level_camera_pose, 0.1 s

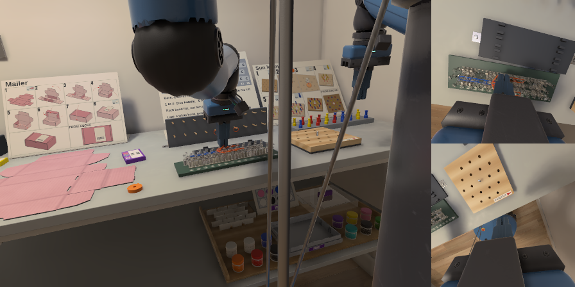R 374 87 649, 1 99 14, 100 0 -2, 2. L 4 190 656, -7 97 24, 96 0 29, 1. Base. Camera 250, -2 28 96, 100 8 0
R594522412501599514600500498002 L501548414493597524596500529001 B500500500

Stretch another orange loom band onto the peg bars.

R594522412500599514600500498006 L501548414495598517596500529004
